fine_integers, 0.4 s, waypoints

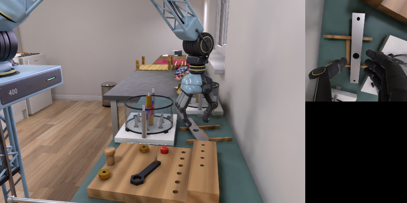R 735 197 74, 1 1 -100, -95 -31 -2, 52, tips 0 -39 176, 30 36 178, 0 36 178, -30 36 178. Camera 731 -689 406, -18 94 -29, 98 18 -1
73481,19664,7445,-25284,18387,-98,5178,0,-3881,17618,3034,3611,17820,0,3628,17813,-3034,3621,17798

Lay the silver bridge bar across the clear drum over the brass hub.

73420,19652,5183,-25203,18500,-104,4407,0,-3281,17618,3034,3111,17820,0,3128,17813,-3034,3121,17798
